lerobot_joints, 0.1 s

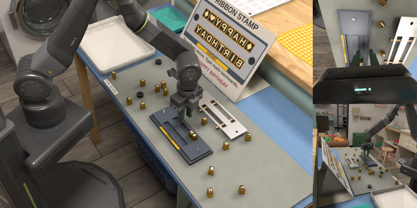R joints 51 45 89 -1 46 56, 323 -425 74, 0 0 -100, 96 -28 0, 26. Torso joints 445. Base. Camera -471 -849 1072, 57 39 -72, 56 -83 -1
{"j1.pos": 50.5, "j2.pos": 45.2, "j3.pos": 89.0, "j4.pos": -0.5, "j5.pos": 45.7, "j6.pos": 56.1, "grip.pos": 24, "t1.pos": 445.4, "forward.pos": 0.0, "left.pos": 0.0, "turn_left.pos": 0.0}

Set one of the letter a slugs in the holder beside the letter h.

{"j1.pos": 44.6, "j2.pos": 43.8, "j3.pos": 91.9, "j4.pos": -0.2, "j5.pos": 44.1, "j6.pos": 54.2, "grip.pos": 24, "t1.pos": 445.4, "forward.pos": 0.0, "left.pos": 0.2, "turn_left.pos": 0.0}
